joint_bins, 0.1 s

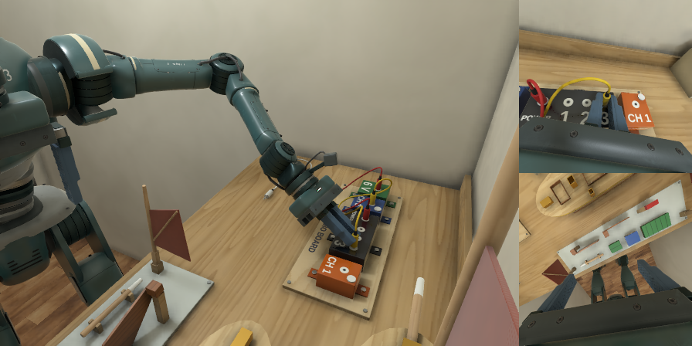R joints 109 18 -82 92 -71 103 -103, 414 -27 293, 0 0 -100, 0 -100 0, 110. L joints 76 74 -100 97 -158 28 -104, 583 437 70, 84 7 -54, 9 -100 1, 12. Torso joints 410. Base. Camera 815 -73 516, -59 64 -49, 74 68 -1

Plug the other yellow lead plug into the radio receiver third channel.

128 128 128 128 128 128 128 255 126 128 129 127 125 127 130 1 128 128 128 128
